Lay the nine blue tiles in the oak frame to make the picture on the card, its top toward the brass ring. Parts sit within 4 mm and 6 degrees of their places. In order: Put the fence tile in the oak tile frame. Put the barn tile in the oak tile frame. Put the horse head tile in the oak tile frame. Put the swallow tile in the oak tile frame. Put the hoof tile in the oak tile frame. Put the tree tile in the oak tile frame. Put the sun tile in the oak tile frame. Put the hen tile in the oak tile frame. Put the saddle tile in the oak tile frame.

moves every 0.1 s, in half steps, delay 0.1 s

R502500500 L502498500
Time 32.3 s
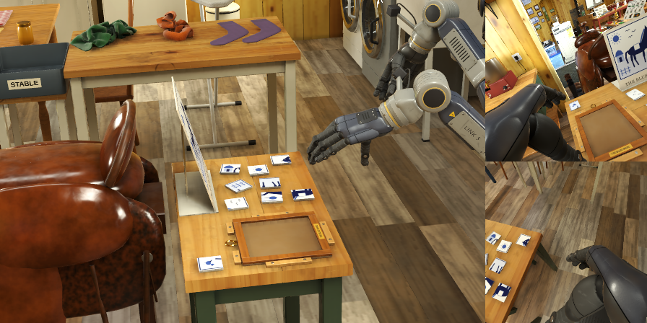C524 R583673729452579461490539591096t515488623i521606624m504606625r487607622l472604602e642673674 L543671631469592526595528514096t515512623i521394624m504394625r487393622l472396602e636689617

B503503505
B511510517
B521520534
B530529548
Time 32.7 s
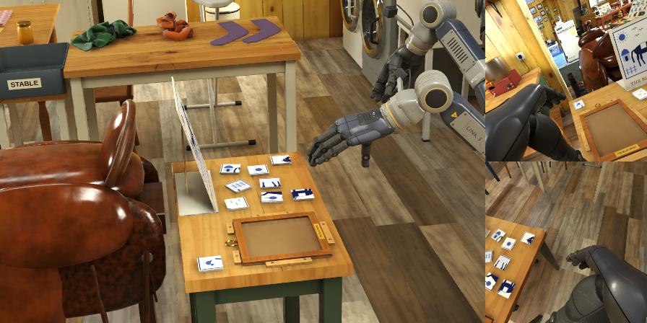C524 R579673724454578459487540591096t515488623i521606624m504606625r487607622l472604602e640673672 L542671625468592524594528517096t515512623i521394624m504394625r487393622l472396602e635689614

L493506487 B537536558
B540540564
B539540565
B536537561
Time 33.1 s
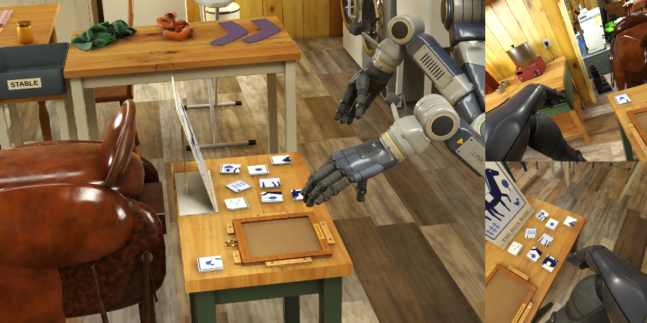C524 R553674687463579451471540587096t515488623i521606624m504606625r487607622l472604602e626673651 L536672583465592518590527535096t515512623i521394624m504394625r487393622l472396602e631689593

B531531551
B523523538
B514514523
hold
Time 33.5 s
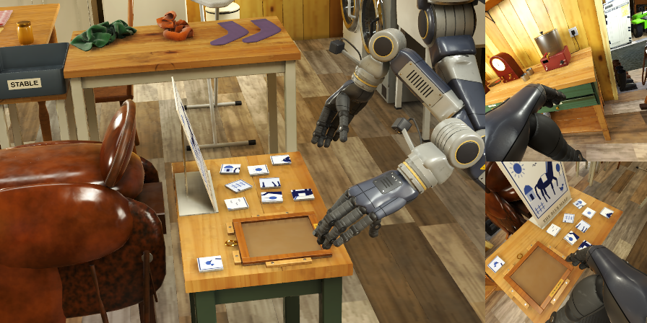C524 R541673657470579447458539582096t515488623i521606624m504606625r487607622l472604602e616673629 L538672551462592513584528547096t515512623i521394624m504394625r487393622l472396602e631689574

hold
hold
hold
hold
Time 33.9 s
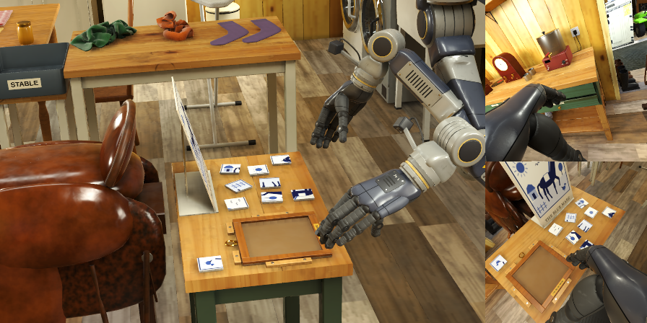C524 R541673658470579446458540582096t515488623i521606624m504606625r487607622l472604602e615673627 L539671552462592513584528547096t515512623i521394624m504394625r487393622l472396602e631689572

hold
hold
R502498504
hold
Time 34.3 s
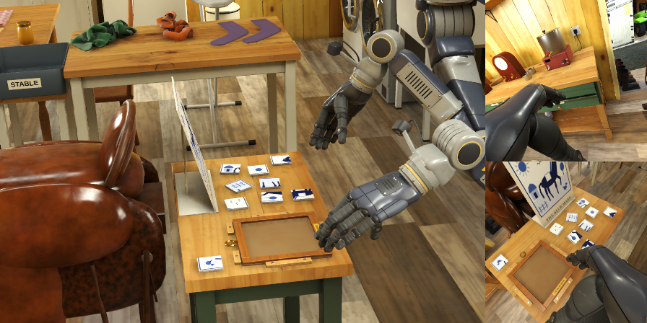C524 R540673657470579447458539582096t515488623i521606624m504606625r487607622l472604602e616673627 L538672551462592513584528547096t515512623i521394624m504394625r487393622l472396602e630689572

hold
hold
Ri498500500m500487500r500495501
Ri496500500m500461491r500472499l501485506
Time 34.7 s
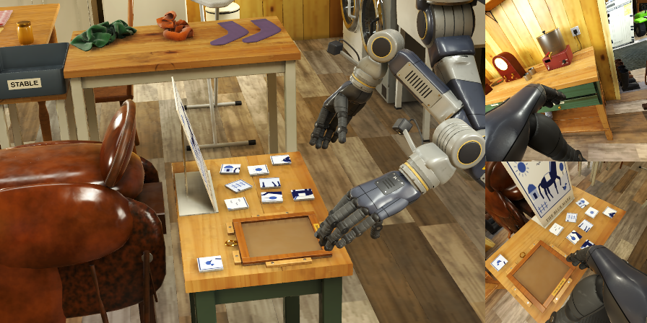C524 R540673657470579446458540582096t515488623i521606624m504606625r487607622l472604602e615673627 L539671551462592513584528547096t515512623i521394624m504394625r487393622l472396602e630689572

Ri495500500m501443468r501440477l505454502
Rm502453454r502441452l507437478
Ri498500500m502477460r505466447l506452454
Rr503492468l504481457
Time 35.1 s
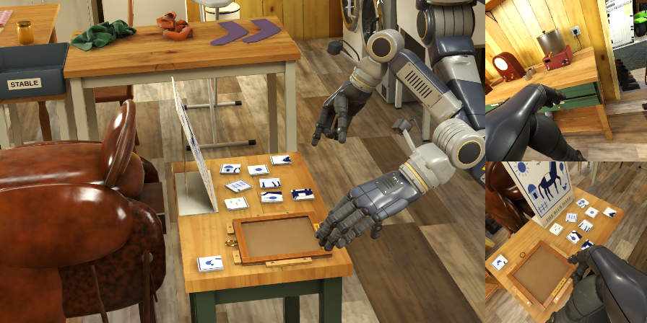C524 R540673657470579446458540582072t515488623i516604624m505546588r490542588l477546595e615673627 L538671551462592513584528547096t515512623i521394624m504394625r487393622l472396602e630689572

Rm501499492r500499492l500500479
Rr500500498l501500496
R491504507502494500500t500506501i500494501m500500499r499500497l501500497
R466516522506480497500t500512501i500489501
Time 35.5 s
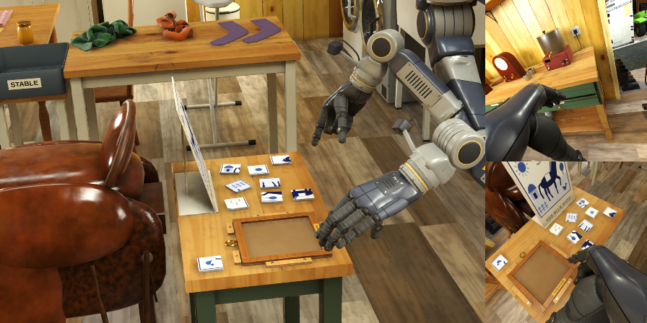C524 R540673657470579446457539582071t515488623i516605624m507543574r490540569l479538563e615673627 L539671551462592513584528547096t515512623i521394624m504394625r487393622l472396602e630689572

R448524536510468497500t500513501i500488501
R440528543512466497500t500511498i499487493
R442528540512466499500t500510492i499492495
R446526542512464499500t500506493i500494492
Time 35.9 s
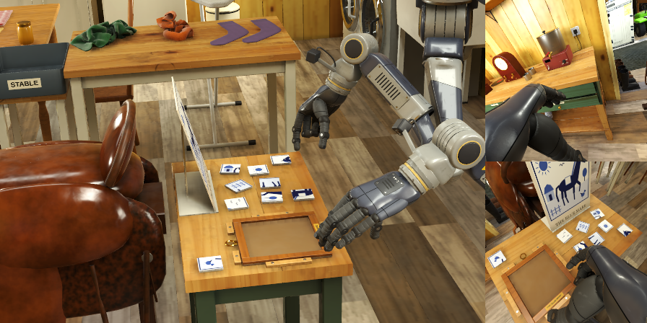C524 R529679664485584447441535573047t515503623i515587622m506544574r490540566l479539560e598675630 L538671551462592513584528547096t515512623i521394624m504394625r487393622l472396602e630689572

R448526542512464501500t500503494
R450528540512466501500t499502499i500498500
R450528540512466503500t501501498i500500499
R452528539512464503500t499501498
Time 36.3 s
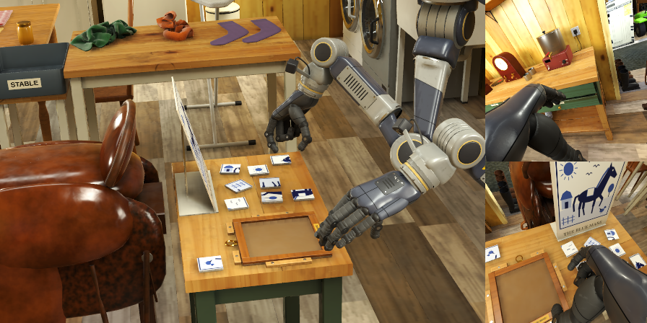C524 R517686673500588453423530557040t515509617i515584618m506544574r490540566l479539560e583677637 L539671551462592513584528547096t515512623i521394624m504394625r487393622l472396602e630689572

R454528539512464503500t500500498
R456526539513466505500
R458526541513466507500
R460528540513466507500
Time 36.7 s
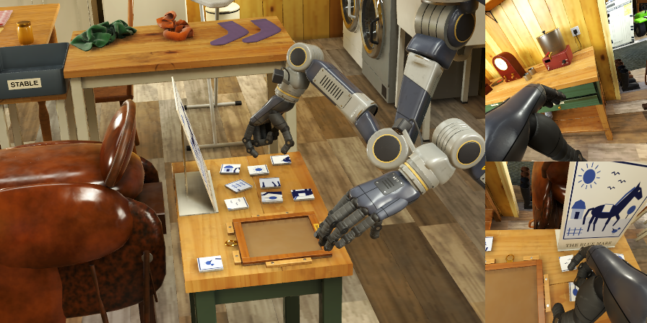C524 R507692683510592462410524536039t515510615i515584616m506544574r490540566l479539560e573677645 L538671551462592513584528547096t515512623i521394624m504394625r487393622l472396602e631689572

R464528540513466507500
R466528540513466507500e471492527
R466528540513466507500
R468528540511466509500
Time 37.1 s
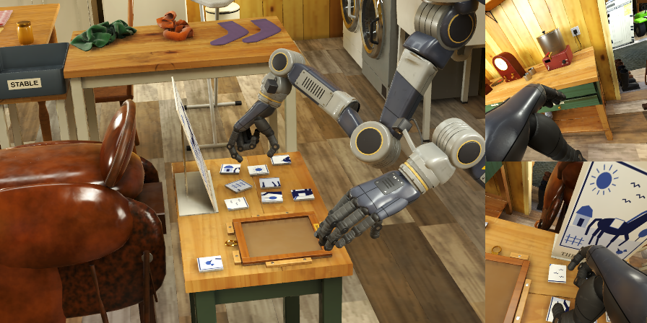C524 R499699692515596474403518512039t515510615i515584616m506544574r490540566l479539560e566675652 L538671551462592513584528547096t515512623i521394624m504394625r487393622l472396602e631689572

R472528543511466511500
R476528543511466511500
R478528543511466511500
R478528543509466511500
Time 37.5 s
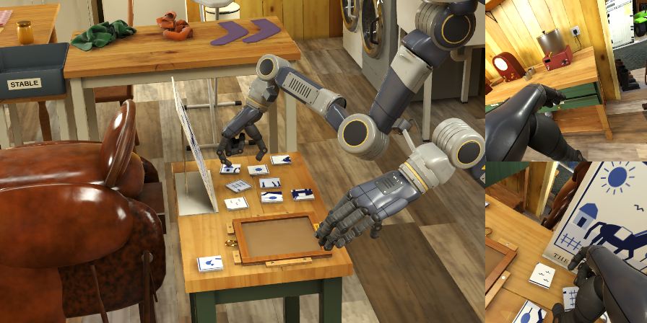C524 R493706702514598486402512487039t515510615i515584616m506544574r490540566l479539559e561674661 L538671551462592513584528547096t515512623i521394624m504394625r487393622l472396602e631689572

R480528542509466511500
R483530544509466511500
R487530546507466513500
R489528545505466513500
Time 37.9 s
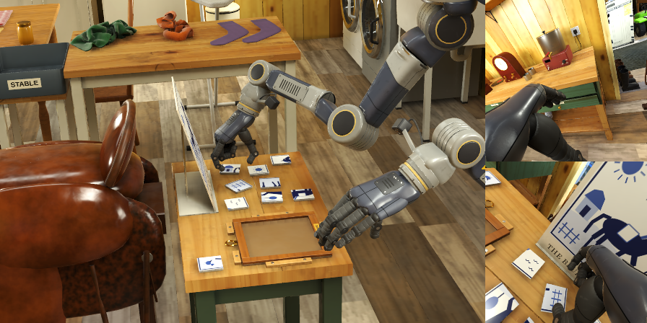C524 R487713712508600496408506462039t515510615i515584616m506544574r490540566l479539559e556672670 L538671551462592513584528547096t515512623i521394624m504394625r487393622l472396602e631689572

R492524541505468512500
R495518531505476510500
R498510518503486508500
R501502508
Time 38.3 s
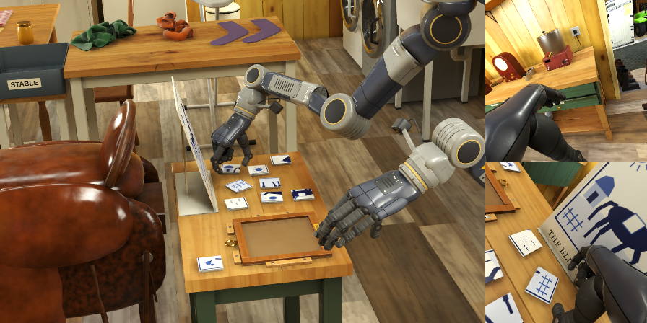C524 R485718721501600500418501443039t515510615i515584616m506544574r490540566l479539559e553669681 L538671551462592513584528547096t515512623i521394624m504394625r487393622l472396602e631689572

hold
hold
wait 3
R504496498
hold
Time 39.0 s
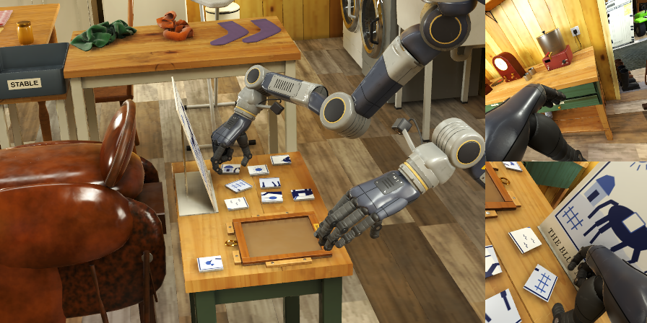C524 R485719721500600500418500442039t515510615i515584616m506544574r490540566l479539559e553669682 L538671551462592513584528547096t515512623i521394624m504394625r487393622l472396602e631689572

hold
R512518483
R523538467e521522470
R521542472
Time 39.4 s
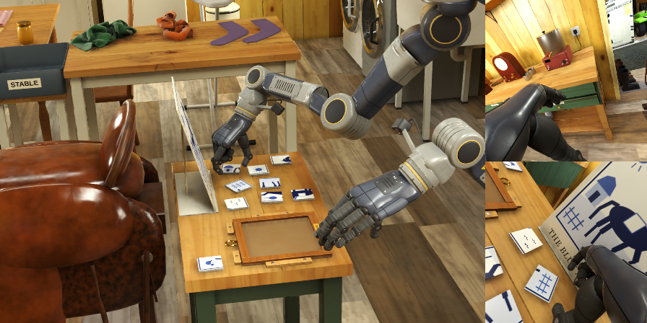C524 R486720720500600500418500443039t515510615i515584616m506544574r490540566l479539559e554670680 L538671551462592513584528547096t515512623i521394624m504394625r487393622l472396602e631689572

R512534485
R507528491
R504522498
R502512500
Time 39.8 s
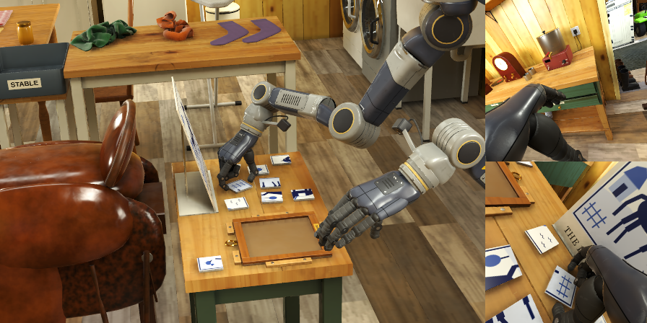C524 R489728716500600500418500443039t515510615i515584616m506544574r490540566l479539559e558674677 L538671551462592513584528547096t515512623i521394624m504394625r487393622l472396602e631689572

hold
Rt500500501
hold
R502508500
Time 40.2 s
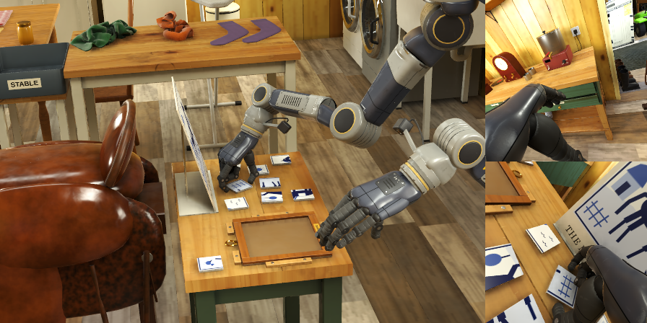C524 R489729716500600500418500443039t515510614i515584616m506544574r490540566l479539559e558674677 L539671551462592513584528547096t515512623i521394624m504394625r487393622l472396602e631689572

R504500500i499500501
R506494499t500503497i500495494
R506498499t501505493i501495493
R504504500i501496493
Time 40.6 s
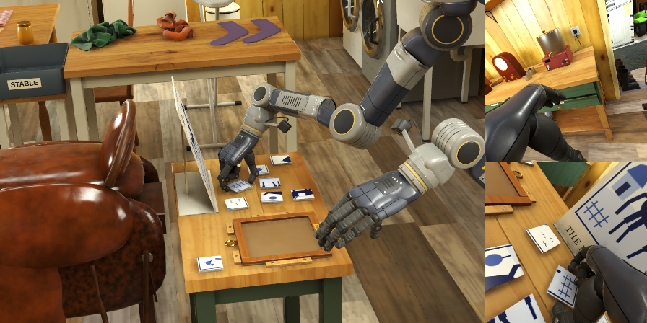C524 R489729716500600500418500443036t515511613i515581613m506544574r490540566l479539559e558674677 L538671551462592513584528547096t515512623i521394624m504394625r487393622l472396602e631689572

R504506500t501504495i501496497
R502506500t500503497i500495498
R502504500t501505498i500501500
Rt500501500i500499500
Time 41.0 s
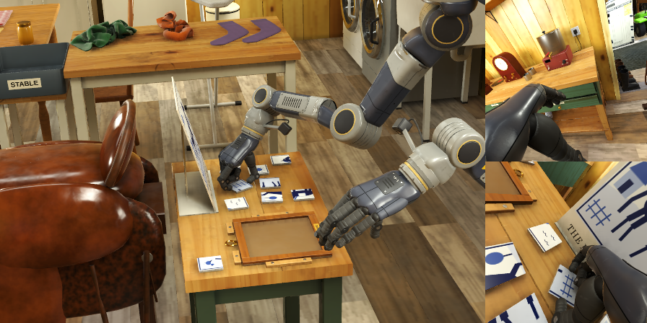C524 R489730716500600500418500442029t516516607i516577608m506544574r490540566l479539559e559674677 L538671551462592513584528547096t515512623i521394624m504394625r487393622l472396602e631689572

R502502500t500503500i501496499m500500498r500501499l500501499
Rm500500497r500500497l500500498
R502502500t500504499i501495499m500500497l501500497
Rm500500497r500500497l501500497
R502500500
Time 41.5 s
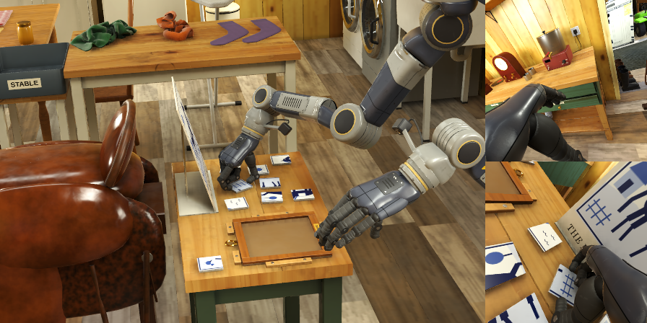C524 R489730716500600500418500443029t516517607i516578607m506544572r490540563l479539558e559674677 L538671551462592513584528547096t515512623i521394624m504394625r487393622l472396602e631689572

R502486500m500500497r500501498l500501498
R504468496500504500500
R514444478500516500500
R524434459500528498500t499505499i500493498m500500498r500501498l500501498
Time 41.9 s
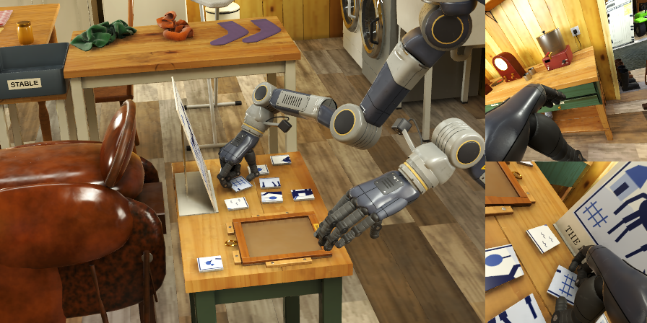C524 R489727715500600500417500444029t517517607i516578608m506544568r490540561l479540555e559674676 L538671551462592513584528547096t515512623i521394624m504394625r487393622l472396602e631689572

R529452449500536498500
R531476448500538500500t500506499i501492498m500500497r500501498l500501498e558528439
R529492451500536500500
R527498451500536498500m500501497r500501498l500501498
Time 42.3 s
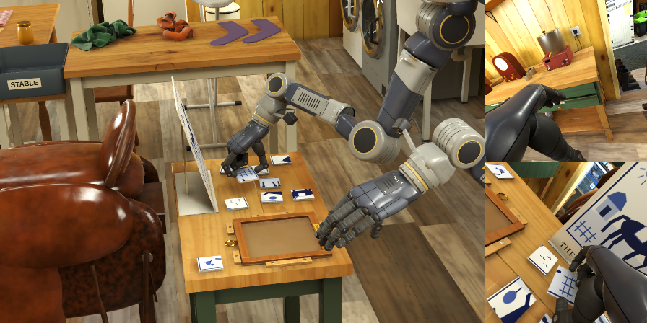C524 R495717705500600500406500466029t516517607i516578608m506544566r490541559l478541553e569680663 L539671551462592513584528547096t515512623i521394624m504394625r487393622l472396602e631689572

R529500453500538498500
R529500453500538500500
R529500451500536500500r499501499
R529500451500536498500
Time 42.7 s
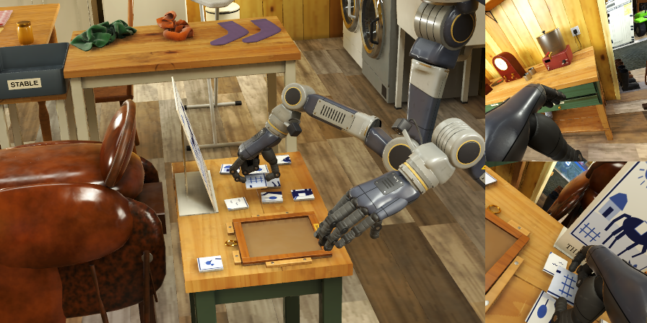C524 R501717695501600500400501494029t516517607i516578608m506545563r490542557l478542551e587686658 L538671551462592513584528547096t515512623i521394624m504394625r487393622l472396602e630689572

R529500451500536498500
R527500451498538498500
R527498451498538500500
R529498451498536500500
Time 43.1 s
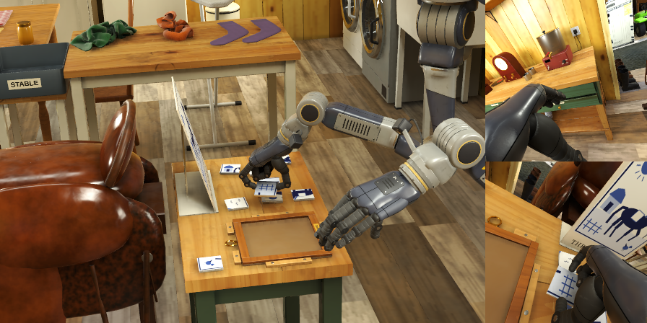C524 R507717684502600500402501522029t516517607i516578608m506545563r489543556l478542551e604690664 L538671551462592513584528547096t515512623i521394624m504394625r487393622l472396602e630689572

R529500451498536498500
R527500451500538498500
R527498451500538500500
R529498451498538500500
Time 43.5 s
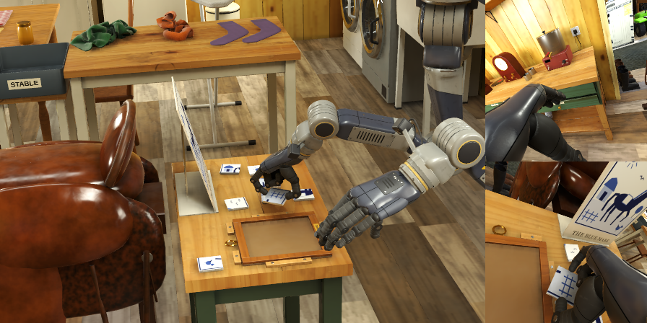C524 R513717673502600500413501548029t516517607i516578608m506545563r489543556l478542551e609690672 L538671551462592513584528547096t515512623i521394624m504394625r487393622l472396602e630689572

R529500451498538498500
R529500451500536498500e494496448
R529500451500536498500
R529500451498536498500
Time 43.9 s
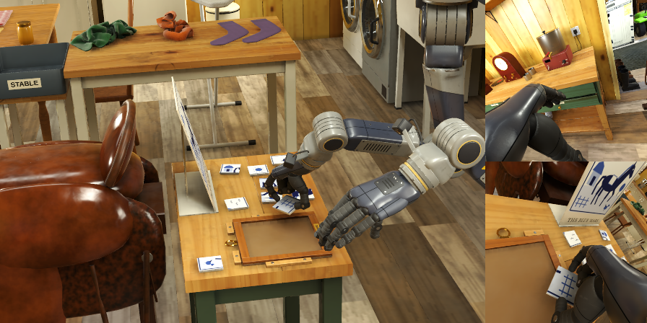C524 R518717662501600499430501571029t516517607i516578608m506545563r489543556l478542551e608690667 L538671551462592513584528547096t515512623i521394624m504394625r487393622l472396602e630689572

R529500453500536498500
R529500453500538498500
R527498453500538500500
R527500453500536500500
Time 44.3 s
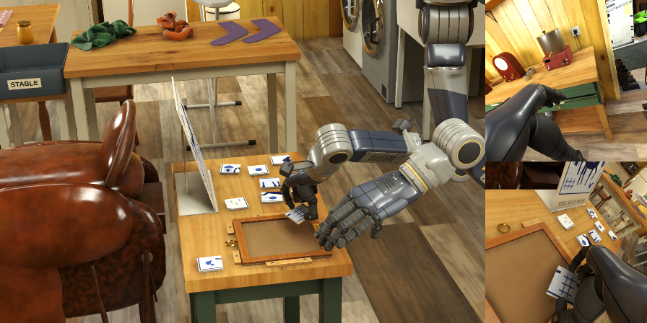C524 R525717651501600498453502588029t516517607i516577608m506545563r489543556l478542551e607688655 L538671551462592513584528547096t515512623i521394624m504394625r487393622l472396602e630689572

R529512453498536498500
R527522455498534498500
R520522466500526500500
R514518478500518500500
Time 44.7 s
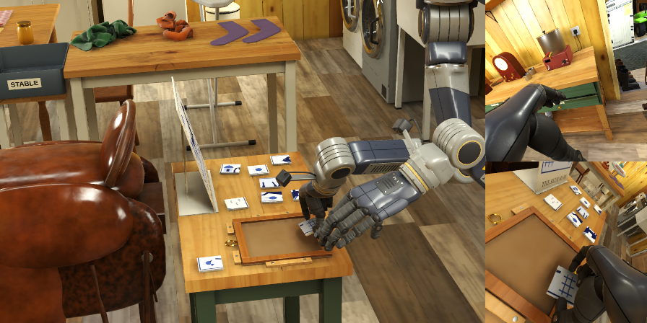C524 R530720641501600497479503598029t516517607i516577608m506545563r489543556l478542551e607684645 L538671551462592513584528547096t515512623i521394624m504394625r487393622l472396602e630689572

R507510491
hold
hold
hold
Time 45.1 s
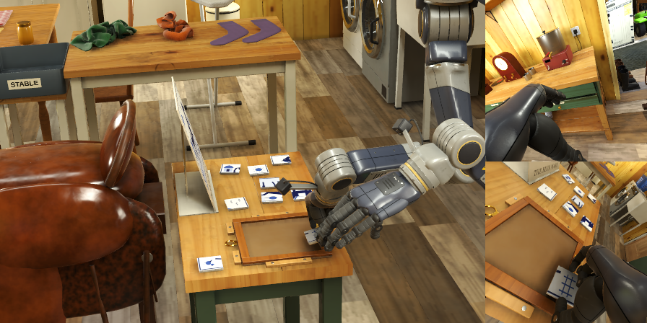C524 R532722637501600497487503599029t516517607i516577608m506545563r489543556l478542551e607683642 L538671551462592513584528547096t515512623i521394624m504394625r487393622l472396602e630689572

hold
hold
R500500504
hold
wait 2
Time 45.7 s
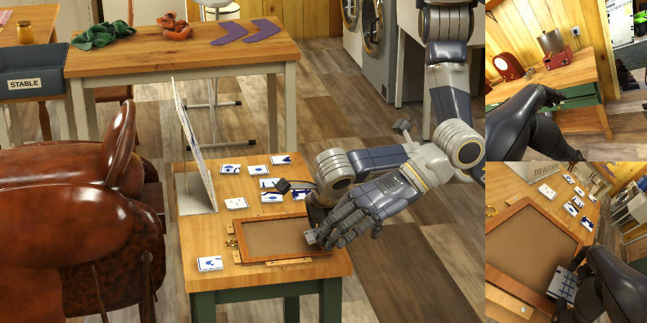C524 R532722638501600497487503599029t516517607i516577608m506545563r489543556l478542551e607683642 L538671551462592513584528547096t515512623i521394624m504394625r487393622l472396602e630689572

R484506502
R468514501
R474516501
R490516501
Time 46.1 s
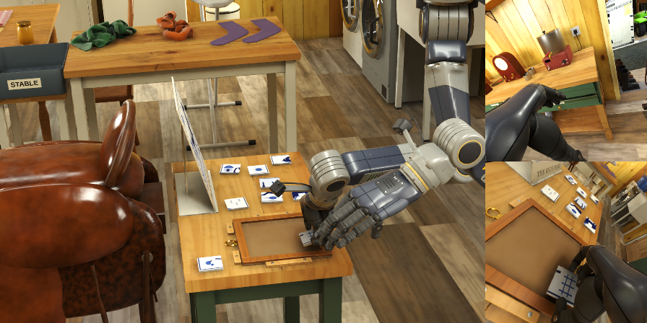C524 R528724638501600497487503599029t516517607i516577608m506545563r489543556l478542551e604682640 L539671551462592513584528547096t515512623i521394624m504394625r487393622l472396602e630689572

R498516500
R502514502
R508508499
R510504495
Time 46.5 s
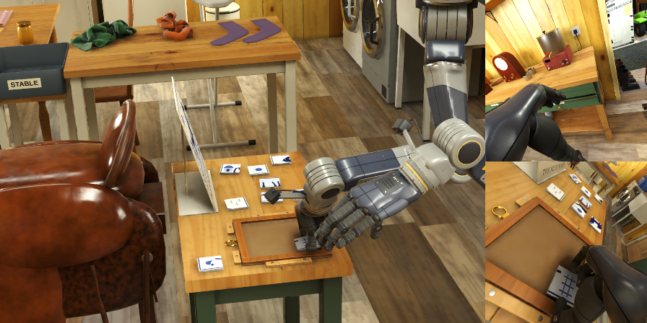C524 R527728638501600497487503599029t516517607i516577608m506545563r489543556l478542551e603682640 L539671551462592513584528547096t515512623i521394624m504394625r487393622l472396602e630689572

hold
R504500500t499505499i500495499
Rt500502500i500498500
Rt500499500i500501500
Rt500498501i500502502
